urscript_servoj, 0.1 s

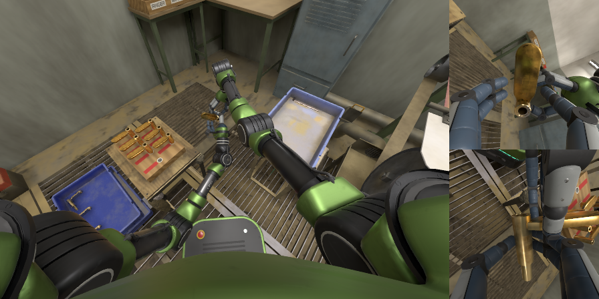R joints -15 61 39 -11 -105 -97, 710 1 678, -25 44 -86, -24 84 50, 21, tips 0 -20 145, 12 18 146, -12 18 146. L joints -34 7 87 -136 -37 -91, 666 17 695, 95 31 -7, 23 -49 84, 51, tips 0 35 146, 12 -34 146, -12 -34 147. Torso joints 292. Base. Head -4 58. Camera 103 -5 1283, 53 -4 -85, -7 -100 0
servoj([-0.2677, 1.0697, 0.6730, -0.1915, -1.8286, -1.6932]) # right
rq_move(213) # right
set_thumb([0.000, -0.020, 0.145]) # right
set_index([0.012, 0.018, 0.146]) # right
set_middle([-0.012, 0.018, 0.146]) # right
servoj([-0.5907, 0.1256, 1.5159, -2.3702, -0.6441, -1.5818]) # left
rq_move(151) # left
set_thumb([0.000, 0.035, 0.146]) # left
set_index([0.012, -0.034, 0.146]) # left
set_middle([-0.012, -0.034, 0.147]) # left
set_torso([0.292])
set_base([0.000, 0.000, 0.0000])
set_head([-0.0700, 1.0124])

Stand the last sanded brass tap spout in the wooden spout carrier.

servoj([-0.2666, 1.0705, 0.6745, -0.1893, -1.8315, -1.6946]) # right
rq_move(243) # right
set_thumb([0.000, -0.001, 0.138]) # right
set_index([0.012, 0.003, 0.141]) # right
set_middle([-0.012, 0.005, 0.142]) # right
servoj([-0.5905, 0.1255, 1.5156, -2.3711, -0.6440, -1.5802]) # left
set_head([-0.0714, 1.0120])
